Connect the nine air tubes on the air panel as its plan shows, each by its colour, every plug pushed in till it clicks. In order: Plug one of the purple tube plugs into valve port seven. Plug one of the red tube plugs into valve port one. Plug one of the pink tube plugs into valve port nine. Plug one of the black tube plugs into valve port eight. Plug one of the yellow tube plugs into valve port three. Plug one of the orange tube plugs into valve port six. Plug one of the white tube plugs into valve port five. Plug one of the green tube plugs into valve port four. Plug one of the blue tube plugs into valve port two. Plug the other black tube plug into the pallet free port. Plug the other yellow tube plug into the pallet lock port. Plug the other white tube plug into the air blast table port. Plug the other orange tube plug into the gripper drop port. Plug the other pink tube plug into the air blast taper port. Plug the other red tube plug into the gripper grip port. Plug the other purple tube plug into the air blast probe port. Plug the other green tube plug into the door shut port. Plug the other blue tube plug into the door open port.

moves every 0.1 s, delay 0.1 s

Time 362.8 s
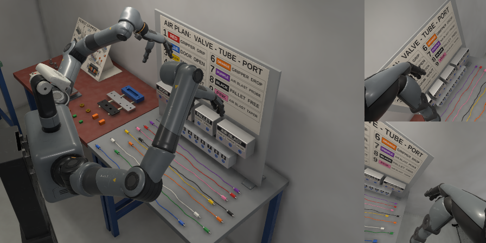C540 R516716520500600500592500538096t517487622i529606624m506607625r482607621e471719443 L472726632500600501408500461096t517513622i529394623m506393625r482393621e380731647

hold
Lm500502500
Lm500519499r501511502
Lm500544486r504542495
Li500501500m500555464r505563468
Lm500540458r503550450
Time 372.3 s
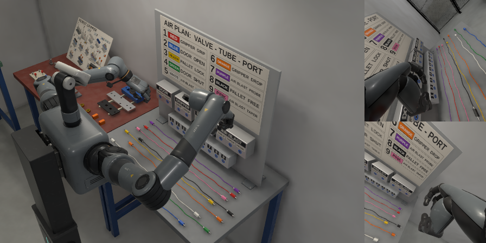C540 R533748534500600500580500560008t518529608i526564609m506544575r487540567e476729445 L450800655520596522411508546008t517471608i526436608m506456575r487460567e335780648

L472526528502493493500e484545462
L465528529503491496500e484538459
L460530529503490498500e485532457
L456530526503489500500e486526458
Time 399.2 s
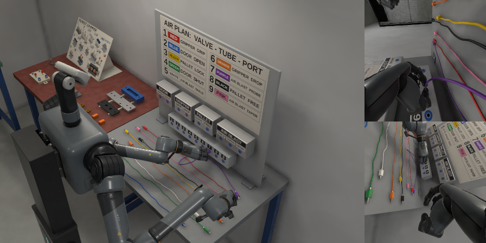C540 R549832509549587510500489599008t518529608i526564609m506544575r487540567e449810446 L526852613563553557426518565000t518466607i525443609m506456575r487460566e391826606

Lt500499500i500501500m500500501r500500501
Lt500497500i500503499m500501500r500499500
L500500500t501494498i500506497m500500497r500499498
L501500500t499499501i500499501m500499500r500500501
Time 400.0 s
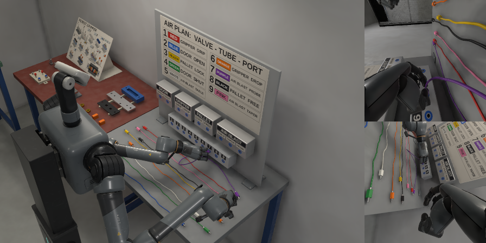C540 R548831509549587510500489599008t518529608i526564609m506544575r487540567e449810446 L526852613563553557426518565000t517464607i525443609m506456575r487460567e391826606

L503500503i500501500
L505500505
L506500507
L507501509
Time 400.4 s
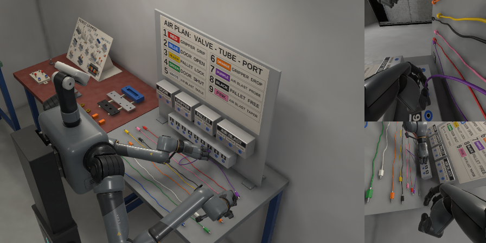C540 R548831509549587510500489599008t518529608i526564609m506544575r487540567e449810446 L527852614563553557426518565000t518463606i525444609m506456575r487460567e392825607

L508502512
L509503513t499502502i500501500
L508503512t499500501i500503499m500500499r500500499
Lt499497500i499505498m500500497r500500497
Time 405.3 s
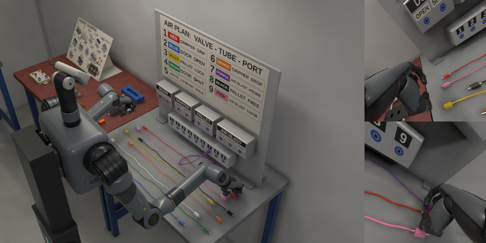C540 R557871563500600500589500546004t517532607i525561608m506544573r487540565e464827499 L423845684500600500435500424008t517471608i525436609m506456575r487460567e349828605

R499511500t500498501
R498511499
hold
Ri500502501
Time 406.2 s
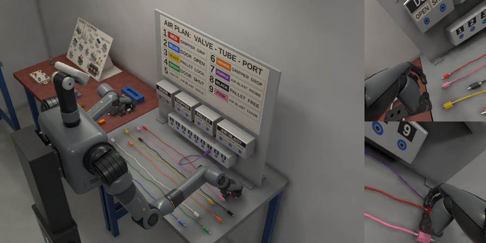C540 R557874563501600501589499546005t518531607i525562608m506544575r487540566e463827499 L423845684500600500435500424008t517471608i525436609m506456575r487460567e349828605

R501498499t499495501i500504501
hold
R501499499
R502499498t500502499
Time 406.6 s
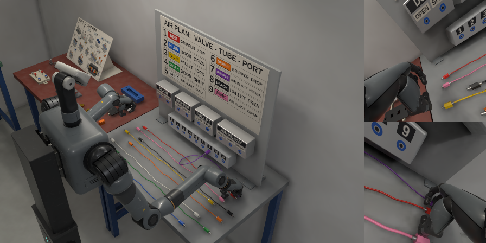C540 R557873563501600501589499546015t517524608i526567609m506544575r487540566e463827499 L423845684500600500435500424008t517471608i525436609m506456575r487460567e349828605

R506500494t501503499
R508501491500500501500i500499500
R506502493t500502500i500498500
R503503496i500498499
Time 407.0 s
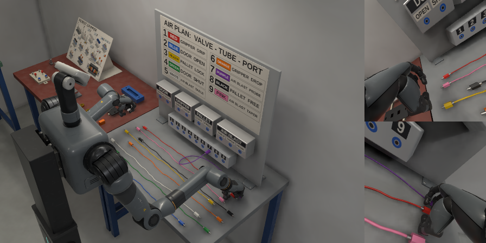C540 R559873560501600501589499547013t517526607i526568610m506544575r487540566e464827498 L423845684500600500435500424008t517471608i525436609m506456575r487460567e349828605

Ri500498499
hold
hold
hold
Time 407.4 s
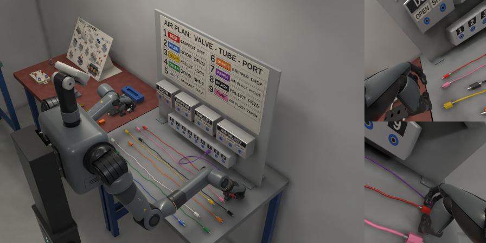C540 R560874560501600501588499547011t517528608i526566609m506544575r487540566e465827498 L423845684500600500435500424008t517471608i525436609m506456575r487460567e349828605

Rt500503500i500495500
hold
Rt500503500i500495500
Rt500502500i500495500
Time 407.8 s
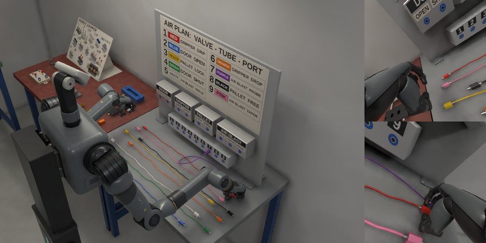C540 R560874559501600501589499546007t517530607i525562609m506544575r487540566e465827498 L423845684500600500435500424008t517471608i525436609m506456575r487460567e349828605

Rt500502500
Rt500498500i500499500
Rt500501499i500497499m500500499
Rt501504498i500495497m500500497r500500497
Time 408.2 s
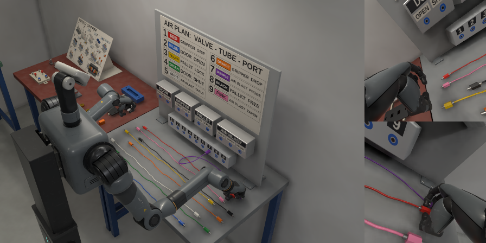C540 R560873559501600501589499546005t517531608i525560609m506544575r487540566e465827498 L423845684500600500435500424008t517471608i525436609m506456575r487460567e349828605

R499502499499501500500
Rm500500497r500500497
R499502500495500496500i500496499m500500497r500500497
R499502500489500491500m500500497r500500497
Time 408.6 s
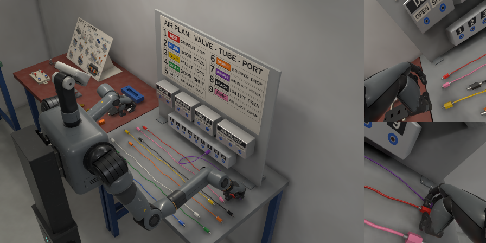C540 R560874559501600500589499546003t517531607i525558608m506544572r487540564e465827498 L423845684500600500435500424008t517471608i525436609m506456575r487460567e349828605

R498501500485501486500m500500497r500500497
R498502501482501484500
R498502502481501482500t501504499i500496499m500500497r500501497
R499503501481501482500
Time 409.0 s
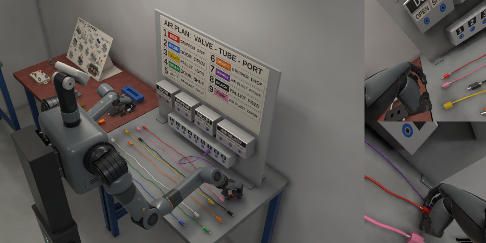C540 R561873559522595477588491546003t517531607i525558608m506544568r487540560e462828500 L423845684500600500435500424008t517471608i525436609m506456575r487460567e349828605

R499504501480500482500i500496499m500500497r500501498
R499504501480500482500
R499505500483501484500t501504499m500501498r500501499
R499505500487500487500
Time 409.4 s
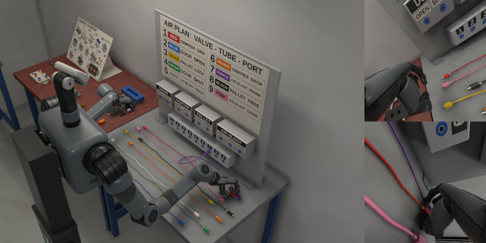C540 R561872559545575452585481549002t517532607i525557608m506544565r487542557e462828503 L423845684500600500435500424008t517471608i525436609m506456575r487460567e349828605

R500505499492500492500
hold
hold
R501502498499500501500t501506498i499495498
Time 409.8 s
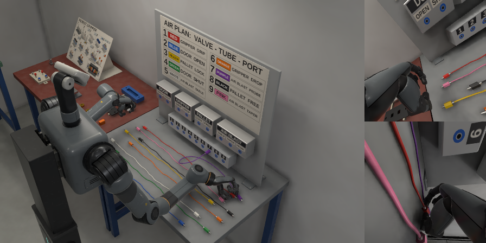C540 R561872559552566446583477551003t517532607i525557608m506545564r486542557e463827503 L423845684500600500435500424008t517471608i525436609m506456575r487460567e349828605

R500498499499500502500t502510496i499491496r500500501
R498490501499499503500t502514495i499488494
R493481505499496504500t503514494i499488493r500501500
R483476512500491504500t503514494i499487492
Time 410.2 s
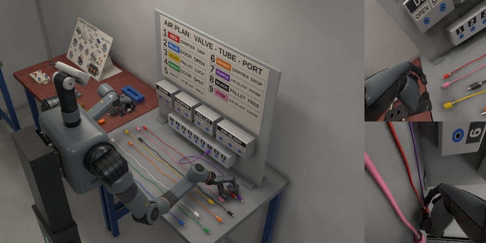C540 R561870559551567445583480552002t516532607i525556609m506545564r487542557e462828503 L423845684500600500435500424008t517471608i525436609m506456575r487460567e349828605

R473474520500486504500i499487492m500500499e489504487
R464474527501482503500e487504484
R459476530501479503500
R457478532501477503500
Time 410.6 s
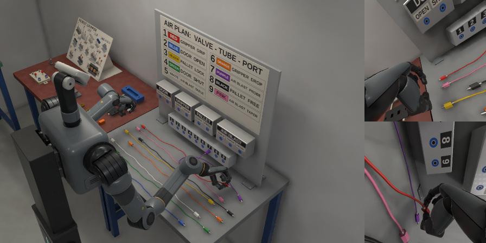C540 R550860567556570456572484567001t515533607i525557609m506545564r486543557e458829498 L423845684500600500435500424008t517471608i525436609m506456575r487460567e349828605

R457478533501476503500
R456478533502476503500
R457479534502477502500
R458482536501478502500e507498497
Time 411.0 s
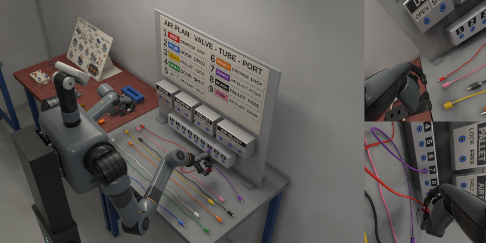C540 R531850583565573479545485588001t515533607i525556609m506545563r486543557e453830492 L423845684500600500435500424008t517471608i525436609m506456575r487460567e349828605

R459486539501479502500
R461491543501481502500
R462494547501482501500
R462496549500482500500
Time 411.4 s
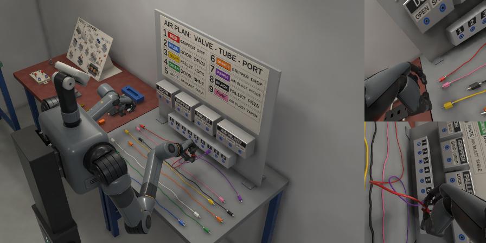C540 R513844600566575501516485598001t515533607i525556609m506545563r486543557e456830494 L423845684500600500435500424008t517471608i525436609m506456575r487460567e349828605

R463497548500483500500
R464498547500484500500
R463498547500483501500e522489527
R463497547501483501500e530484528
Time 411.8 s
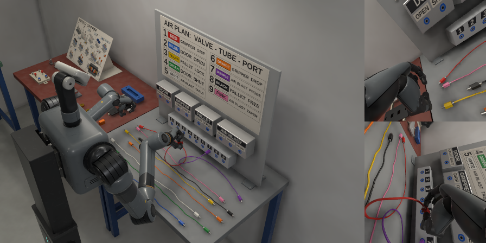C540 R497843622564575517491486599001t515533607i525556609m506545563r486543557e460828505 L423845684500600500435500424008t517471608i525436609m506456575r487460567e349828605

R465498546501484500500e529481531
R465498547500483500500e527477535
R467499546500484501500e520476537
R474503541500486501500
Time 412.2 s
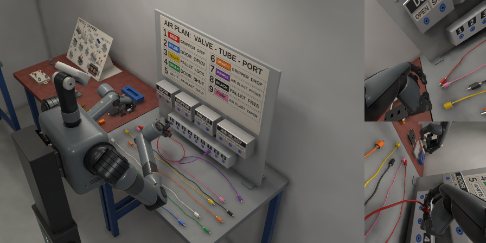C540 R481842643558575532467486593001t515533607i525556609m506545563r486543557e472820519 L423845684500600500435500424008t517471608i525436609m506456575r487460567e349828605

R482508535501489501500
R494515526501493501500
R504520519
R510521514500498500500
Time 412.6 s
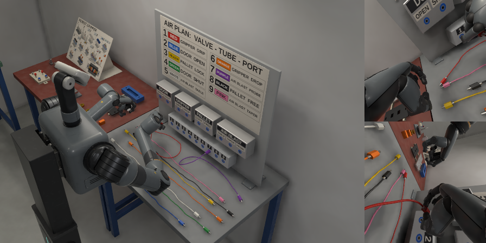C540 R473846659552575541452486587001t515533607i525556609m506545563r486543557e473814532 L423845684500600500435500424008t517471608i525436609m506456575r487460567e349828605

R511519510
R508513506
R504508503
R502503501
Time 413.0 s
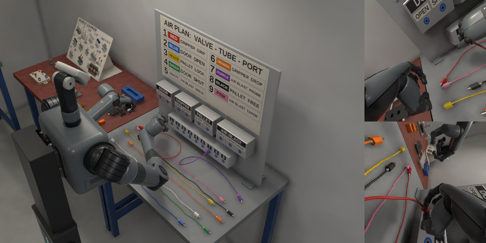C540 R477854664551575542451486586001t515533607i525556609m506545563r486543557e470812536 L423845684500600500435500424008t517471608i525436609m506456575r487460567e349828605

hold
R501500500
hold
R501500500
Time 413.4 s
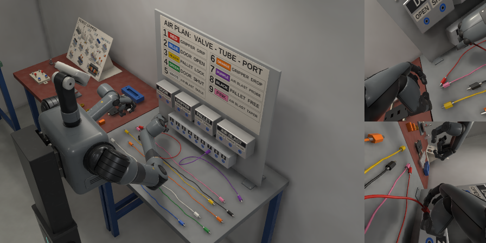C540 R477855664551575542451486586001t515533607i525556609m506545563r486543557e470812536 L423845684500600500435500424008t517471608i525436609m506456575r487460567e349828605

R505500502500501500500
R510501504501502500500
R511501505501502499500
R511501505
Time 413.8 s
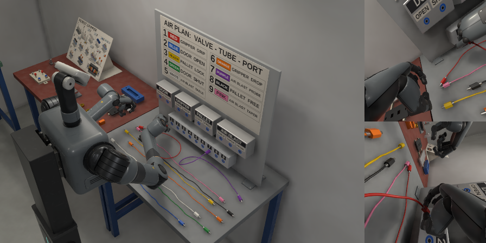C540 R480855665551575542452485586001t515533607i525556609m506545563r486543557e470812537 L423845684500600500435500424008t517471608i525436609m506456575r487460567e349828605

R509500505501500499500
R506500504501500498500
R503499503502499497500
R502497501504499496500
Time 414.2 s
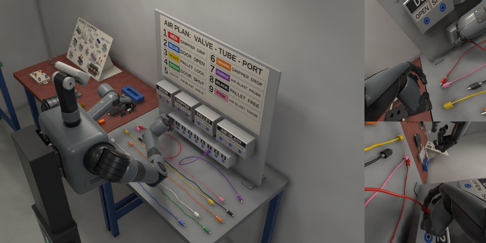C540 R484855667553573542452485587001t515533607i525556609m506545563r486543557e469811539 L423845684500600500435500424008t517471608i525436609m506456575r487460567e349828605

R502496501507498492500
R502497501509497489500e487512493
R502498501508497491500
R503499501506498494500e492505498
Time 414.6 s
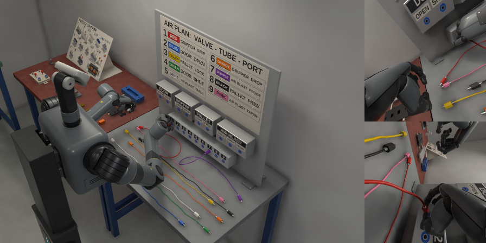C540 R484854667559563550448483584002t516533607i525557609m506545563r486543557e466814537 L423845684500600500435500424008t517471608i525436609m506456575r487460567e349828605

hold
R501499501501500499500
hold
hold
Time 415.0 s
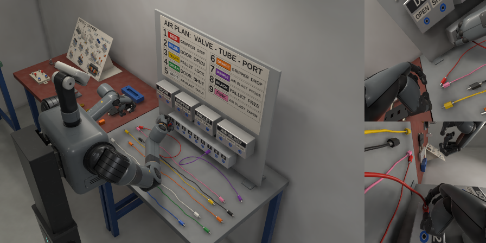C540 R484854668562558554446482582001t516533607i525557609m506545563r486543557e464815537 L423845684500600500435500424008t517471608i525436609m506456575r487460567e349828605

hold
R501498501501500498500t504516493i499485490
R502499501503500497500t505519491i499482488
R503499501503499497500t505519490i499482487e495502501
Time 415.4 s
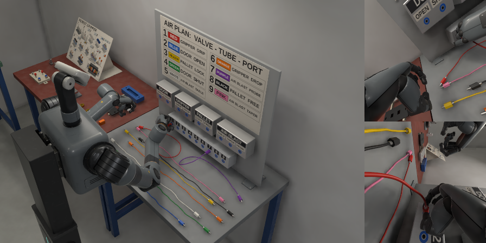C540 R484854668563556554445482582002t516533607i525557609m506545563r486543557e463816537 L423845684500600500435500424008t517471608i525436609m506456575r487460567e349828605

R504499502r500500499
R506499503501500499500
R508499504e501497505
R508499504
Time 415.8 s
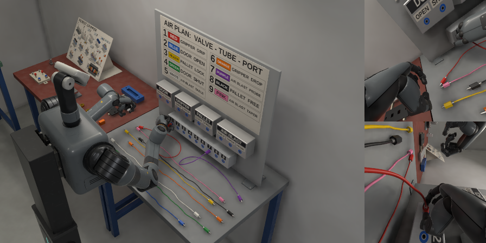C540 R485854668563554556445481581002t516533607i525557609m506545563r486543556e461816537 L423844683500600500435500424008t517471608i525436609m506456575r487460567e349828605

hold
hold
hold
hold
R505500501t502511496i499489494
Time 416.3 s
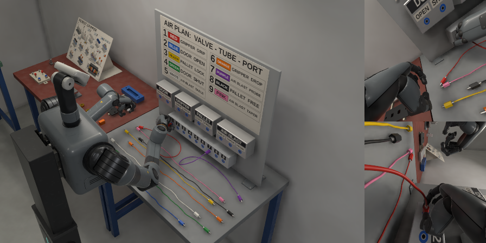C540 R485854669563553556444481581002t516533607i525557609m506545563r486543556e461816538 L423844683500600500435500424008t517471608i525436609m506456575r487460567e349828605

R504500501t500501500i500499500
Rt500499500i500501500e505498500
R503500500t500498500i500502500
R500500498t500497500i500502500
R496499495t500497500i500502500
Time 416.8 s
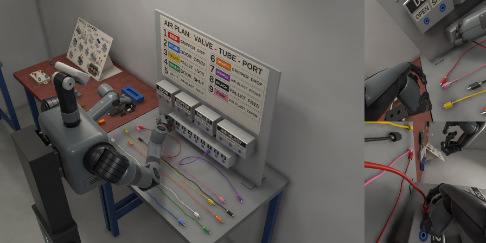C540 R486854669564553556445481581004t516531607i525559609m506545563r486543556e463816538 L423845684500600500435500424008t517471608i525436609m506456575r487460567e349828605

R493499492t501497500i501506499m500499504r500499503
R491498490t501499500m500499507r500497506
R490498490m500498507r500497506
R492499492i500501500m500500506r500499506
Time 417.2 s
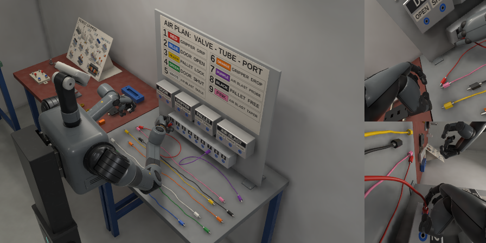C540 R483853666564553556445481581009t517528607i526564609m506544567r487542559e464817534 L423845684500600500435500424008t517471608i525436609m506456575r487460567e349828605

R495500496m500500505r500500505
R498500498m500501503
Ri500499500
Rm500500501
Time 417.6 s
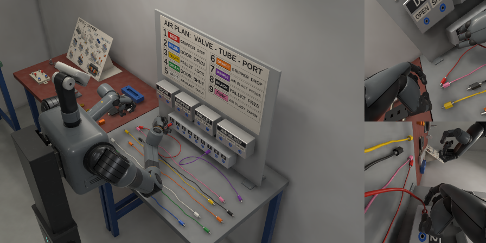C540 R481853664564553556445481581009t517529607i526565609m506544574r487540566e465818531 L423845684500600500435500424008t517471608i525436609m506456575r487460567e349828605

Rt500502500i500498500
Rt500504500i499496500
Ri499496500
Ri499496500
Rt500502500i499496500
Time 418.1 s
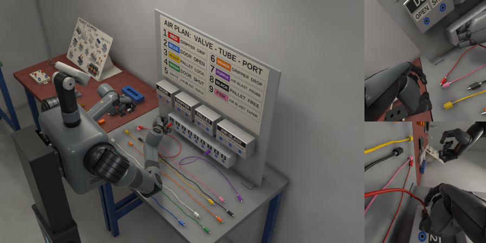C540 R481853664564553556445481581004t517532607i525561609m506543575r487540566e465818531 L423845684500600500435500424008t517471608i525436609m506456575r487460567e349828605

R500500500
Rt500503500i500498500
Rt500499500i500500501
Rt501503498i500496498m500500499r500500499
Rt500501500i500499500m500501500r500500501
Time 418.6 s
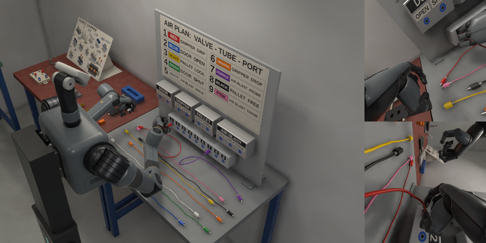C540 R481853664564553556445481581000t517534607i525557609m506543575r487540566e465818531 L423845684500600500435500424008t517471608i525436609m506456575r487460567e349828605

R500500500t501503499i500497498r500499500
Rt501506498i500494497m500500497r500500498
R500500500t501509496i499491495r500500497
R500500500t499500501i500502501m500500501r500500501
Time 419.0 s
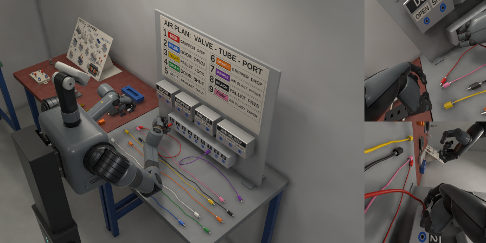C540 R480853664563553556445481581000t518537606i525555608m506544574r487540566e465818532 L423845684500600500435500424008t517471608i525436609m506456575r487460567e349828605

R500501500t499500502
R501501501i500503501
R502500502t500499501m500500501
R503499503i500500501
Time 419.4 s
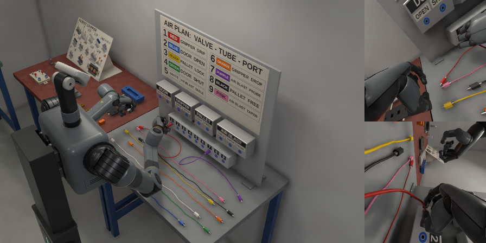C540 R480854664564553556445481581000t517537608i525556609m506544575r487540567e464818532 L423845684500600500435500424008t517471608i525436609m506456575r487460567e349828605

R505500504i500499500
R508500505
R511501506
R513502508
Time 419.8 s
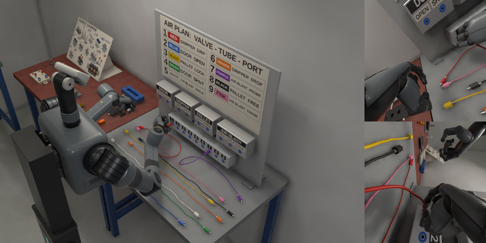C540 R481853665563553556444481581000t518537606i525557609m506544575r487540567e464818533 L423844683500600500435500424008t517471608i525436609m506456575r487460567e349828605

R514502508t499499501i500498499m500500499
Rt499502500i500496498m500500497r500501498
Rt499506499i499493497r500500497
Rt500510497i499490495m500500497r500500497
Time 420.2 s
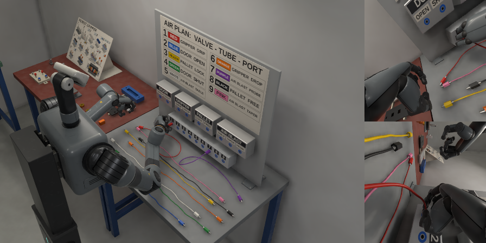C540 R482853666563553556444481581000t519536605i525556607m506544574r487540566e464817534 L422844683500600500435500424008t517471608i525436609m506456575r487460567e349828605

Rm500500497r500500497
Rt500510497
R510501504t499506499i499494497m500499500r500500499
R509501504t498498501i500502500m500500503r500500503
R506500502t498493503i501508502m500500505r500500504
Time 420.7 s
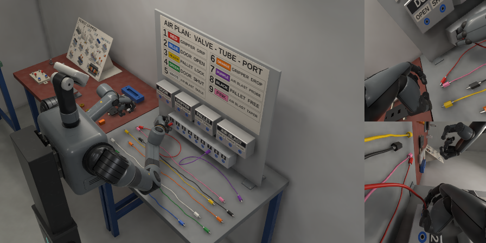C540 R482853666563553557444481581000t519536605i525555607m506544571r487540562e464817534 L422844683500600500435500424008t517471608i525436609m506456575r487460567e349828605

R502498500t498492503i501509502r500500504
R497492497498501502500t498491504i501509503
R492486493496502505500i500507502e528487495
R484481485493504509500t499499500i500502500
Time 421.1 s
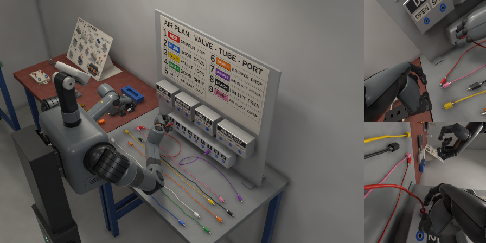C540 R482851665563556555446481582009t517529608i526565609m506544575r487540567e467816533 L423845684500600500435500424008t517471608i525436609m506456575r487460567e349828605

R480478477491507512500i500499500
R484480469490511514500i500498500 L499500499
R495484462491513513500
R513489455494514511500 L502503501500499500500
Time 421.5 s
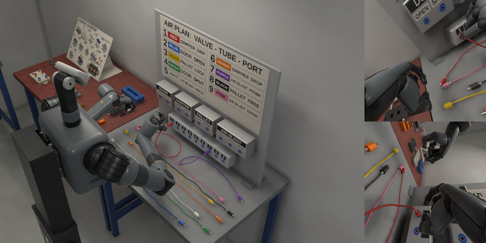C540 R475843654557572539460483590009t517528607i526564609m506544575r487540567e478812529 L423845684500600500435500424008t517471608i525436609m506456575r487460567e349828605

R528494450497515509500 L507508501500497500500
R536497448498516508500t501500500e509506458 L513516502500494500500
R538498448498516507500 L518524504500492500500
R538498448497515507500 L520529506500491501500
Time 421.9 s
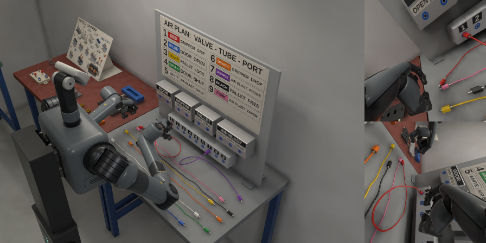C540 R486841631554581524482483597009t517529607i526564609m506544575r487540567e482815513 L426850685500600500440500420008t517471608i525436609m506456575r487460567e352828604

R538498448497515507500 L519528505500491500500
R539498447498516506500 L514521504500493500500
R539498445498516507500 L509513502501496500500
R539498445498516507500e502492458 L504505501501498500500
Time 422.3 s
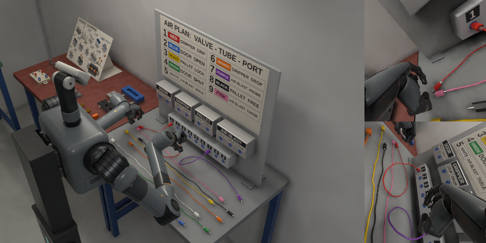C540 R501840608548587510506485599009t518528607i526564609m506544575r487540567e483815494 L434861687500600499449499414008t517471608i525436609m506456575r487460567e359830603

R538498446498516507500e501489460
R538499446498516507500e498488461
R538500447499516507500
R537501448500517508500
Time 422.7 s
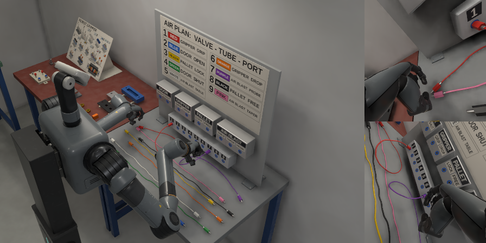C540 R517839584539592498530489595009t518528607i526564609m506544575r487540567e483811477 L434861687500600500450500413008t517471608i525436609m506456575r487460567e361830603

R535503448502518510500
R534505448504519511500
R533506449505520511500
R533507449505520512500
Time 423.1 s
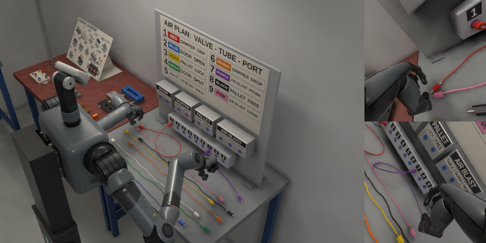C540 R531841562523597494555491583009t518528607i526564609m506544575r487540567e479806462 L434861687500600500450500413008t517471608i525436609m506456575r487460567e361830603

R533508449505520512500
R530507452505519511500
R526506458504517509500
R519505469503512507500
